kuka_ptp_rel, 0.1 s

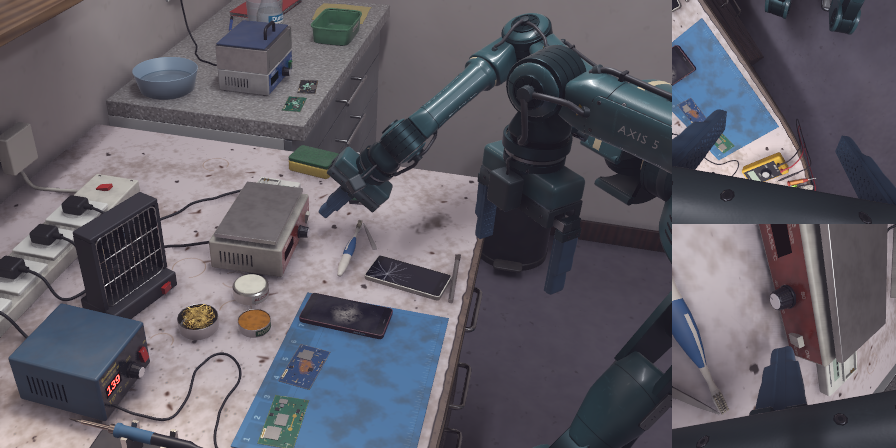R joints 59 106 -82 114 -134 49 -15, 368 -601 51, 47 -44 -76, 57 -51 64, 0. L joints 125 1 -95 72 125 -97 72, 412 -65 306, 0 0 -100, 0 100 0, 110. Torso joints 275. Camera 940 454 819, -41 -73 -55, -87 49 0

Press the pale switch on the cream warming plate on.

R: PTP_REL {A1 -0.20, A2 -0.70, A3 -0.15, A4 -1.19, A5 -0.04, A6 -0.57, A7 -0.18}
